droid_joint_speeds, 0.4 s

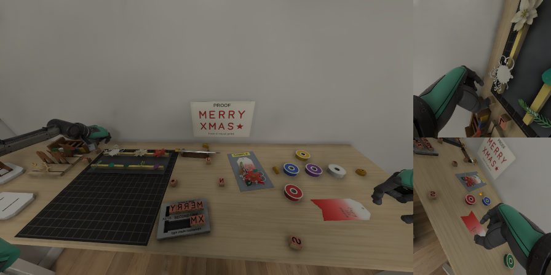R joints 90 95 -82 119 107 -57 -27, 423 -328 138, 1 0 -100, 70 71 1, 18, tips 15 24 124, 16 70 126, 6 44 74, -10 40 66, -22 39 60. L joints 86 89 -92 74 76 -33 -23, 495 699 70, 7 52 -85, -99 14 1, 22, tips 15 -21 124, 15 -73 126, 7 -44 74, -10 -41 66, -22 -39 60. Torso joints 252. Base. Head 17 29. Camera 139 27 472, 78 26 -57, 29 -96 -3

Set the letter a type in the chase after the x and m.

[0.00, 0.00, 0.00, 0.00, 0.00, 0.00, 0.00, 0.81, 0.000, 0.000, 0.000, 0.000, 0.000, 0.000, 0.000, 0.000, 0.000, 0.000, 0.000, 0.000, 0.000, 0.000, 0.000, 0.34, -0.29, -0.55, -0.77, 0.95, 0.18, -0.95, 0.77, 0.000, 0.000, 0.000, 0.000, 0.000, 0.000, 0.000, 0.000, 0.000, 0.000, 0.000, 0.000, 0.000, 0.000, 0.000, 0.000, 0.000, 0.000, 0.000, 0.00, 0.00]
